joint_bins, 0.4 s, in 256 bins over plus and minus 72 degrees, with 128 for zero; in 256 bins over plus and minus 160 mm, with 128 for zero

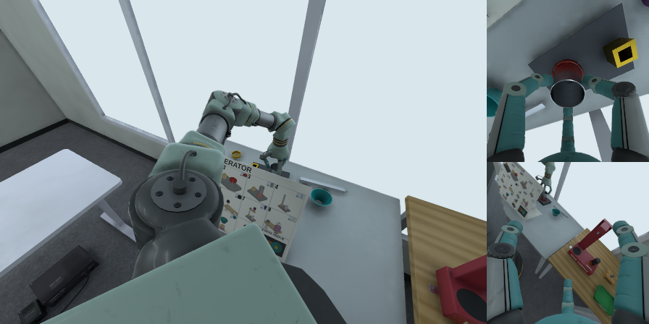R joints 10 63 32 125 -89 97 -138, 361 -295 438, 39 82 -42, 89 -46 -5, 142, tips 0 -82 147, 71 41 147, -71 41 147. L joints 77 63 -107 66 -103 72 111, 471 553 53, 0 0 -100, -63 78 0, 54, tips 0 34 146, 29 -17 147, -33 -18 147. Torso joints 448. Base. Head 63 44. Camera 62 74 687, 32 64 -70, 89 -45 0

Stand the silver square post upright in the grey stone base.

128 128 128 128 128 128 128 255 128 128 128 128 128 128 128 128 128 138 133 127 136 122 139 128 127 128 133 128 133 125 128 124 126 128 128 128 128 128 128 128
